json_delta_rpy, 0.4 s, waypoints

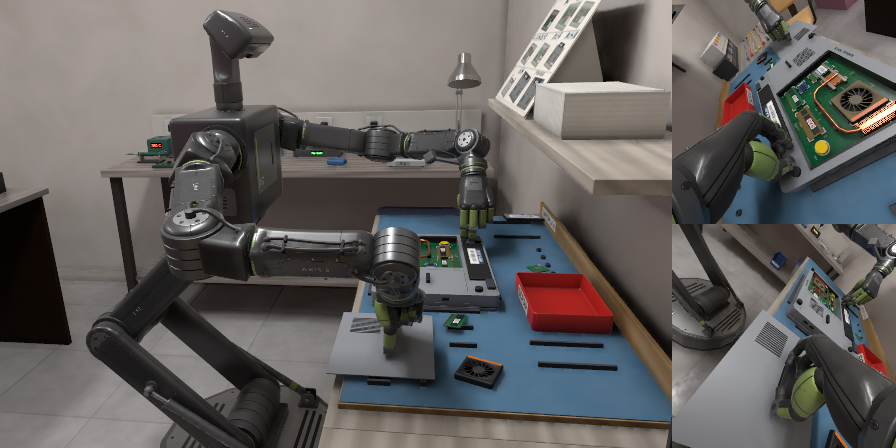R 419 -431 19, 0 0 -100, -1 100 0, 19, tips 16 23 106, 17 70 108, 6 45 63, -10 43 56, -22 42 51. L 570 7 60, 1 0 -100, -1 100 0, 9, tips 15 -35 124, 23 -58 125, 6 -58 125, -10 -40 66, -21 -39 60. Base. Camera 475 -1228 485, -16 94 -31, 99 16 -3

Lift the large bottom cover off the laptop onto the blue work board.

{"right": {"position": {"x": 0.2, "y": 0.1, "z": -0.7}, "rotation": {"roll": 0.0, "pitch": 0.1, "yaw": -0.1}, "grip": 0.31, "thumb": {"thumb_x": -1.1, "thumb_y": -7.2, "thumb_z": 0.1}, "index": {"index_x": -1.2, "index_y": 9.1, "index_z": -0.3}, "middle": {"middle_x": 0.0, "middle_y": -1.0, "middle_z": 5.5}, "ring": {"ring_x": 0.0, "ring_y": -1.5, "ring_z": 4.0}, "little": {"little_x": 0.5, "little_y": -1.5, "little_z": 2.5}}, "left": {"position": {"x": 0.3, "y": 0.9, "z": -4.5}, "rotation": {"roll": -0.1, "pitch": 0.1, "yaw": 0.0}, "grip": 0.10, "thumb": {"thumb_x": -0.1, "thumb_y": 0.3, "thumb_z": 0.5}, "index": {"index_x": 0.4, "index_y": -0.2, "index_z": 0.1}, "middle": {"middle_x": 0.0, "middle_y": 0.1, "middle_z": 1.0}, "ring": {"ring_x": 0.0, "ring_y": 0.0, "ring_z": 0.1}, "little": {"little_x": 0.2, "little_y": 0.0, "little_z": 0.2}}}
